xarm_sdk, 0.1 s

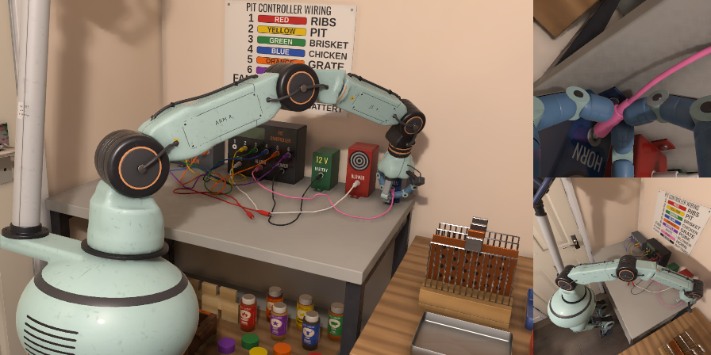R 600 -372 24, 30 13 -94, -40 92 0, 7, tips 0 -16 132, 8 5 131, -8 5 131. Base. Camera -880 -664 529, 87 39 -30, 42 -91 4
arm.set_servo_cartesian([599.8, -372.5, 24.4, -179.9, 19.3, -156.5])
arm.set_gripper_position(44)
arm.move_thumb(0.0, -15.8, 131.7)
arm.move_index(8.3, 4.7, 130.8)
arm.move_middle(-8.1, 5.2, 131.1)
base.move(0.0, 0.0, 0.0)

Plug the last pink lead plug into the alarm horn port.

arm.set_servo_cartesian([600.3, -366.4, 30.7, -180.0, 21.6, -156.6])
arm.set_gripper_position(0)
arm.move_thumb(0.0, -3.6, 124.3)
arm.move_index(1.1, -3.1, 123.8)
arm.move_middle(-1.6, -2.8, 124.0)
base.move(0.1, 0.0, 0.0)
